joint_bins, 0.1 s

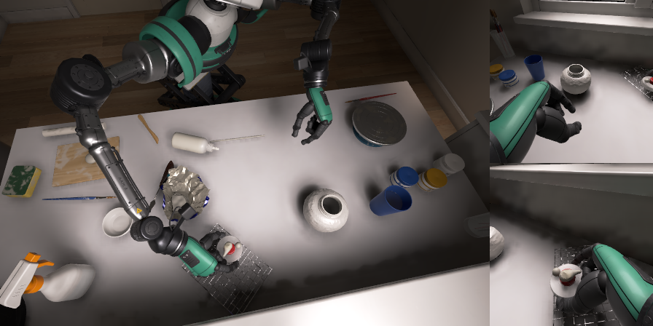R joints 14 119 -26 81 7 33 154, 593 -551 52, 28 56 -78, 90 -45 1, 43, tips 15 8 125, 15 87 125, 6 46 62, -10 43 56, -22 41 51. L joints 122 12 -83 88 74 -58 83, 589 -194 146, -13 -55 -82, -98 19 3, 8, tips 15 -30 125, 16 -63 125, 7 -44 74, -10 -40 66, -21 -39 60. Torso joints 64. Camera 650 -579 708, -23 36 -90, 82 57 2

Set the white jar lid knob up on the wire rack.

124 127 130 123 128 129 129 74 128 128 128 128 128 128 128 128 128 128 128 128 128 128 128 128 128 128 128 128 128 128 22 128 128 128 128 128 128 128 128 128 128 128 128 128 128 128 128
